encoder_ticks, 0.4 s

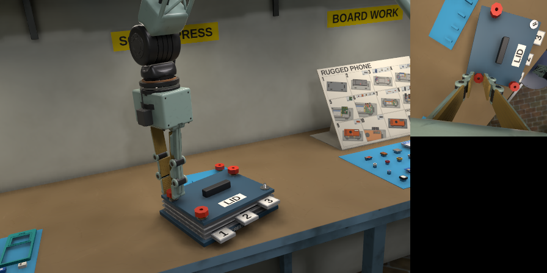R joints 69 34 107 0 39 87, 289 -683 895, 0 0 -100, -40 92 0, 29. Torso joints 27. Base. Camera 442 106 1277, -29 -91 -31, -94 33 -9
2837,2432,3268,2051,2489,3037,29,27,0,0,2048

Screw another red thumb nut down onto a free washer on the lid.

2838,2432,3269,2053,2490,3486,27,27,0,0,2048
